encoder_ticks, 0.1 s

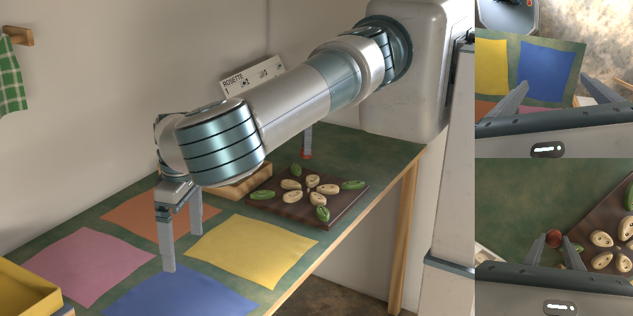R joints 69 59 -104 106 69 -63 19, 500 -375 81, 0 0 -100, -57 82 0, 40. L joints 73 93 -97 134 -106 73 -121, 336 472 222, 0 0 -100, -27 96 0, 128. Torso joints 882. Base. Camera -330 1215 890, 52 -74 -43, -82 -57 -2
2837,2725,861,3258,2829,1332,2261,40,2883,3103,946,3571,838,2873,671,128,882,0,0,2048

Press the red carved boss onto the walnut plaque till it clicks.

2833,2702,861,3343,2789,1292,2369,31,2883,3103,946,3571,838,2873,671,128,882,0,0,2048
